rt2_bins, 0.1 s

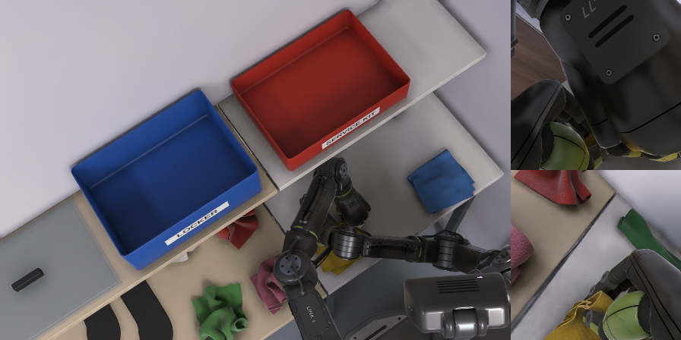R 442 30 25, 0 0 -100, 100 9 0, 0, tips 15 38 124, 20 55 126, 5 52 126, -13 52 122, -28 53 110. L 435 -66 28, 12 1 -99, 99 9 12, 0, tips 15 -35 123, 18 -50 125, 4 -49 125, -13 -51 122, -29 -53 110. Base. Camera -29 321 1932, 36 -13 -92, -55 -83 -10

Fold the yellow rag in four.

0 128 128 128 128 128 128 175 128 125 128 128 132 128 127 132 127 128 130 127 129 130 128 128 128 128 128 128 128 178 128 131 128 127 125 127 128 123 128 129 131 127 129 125 128 128 128 128
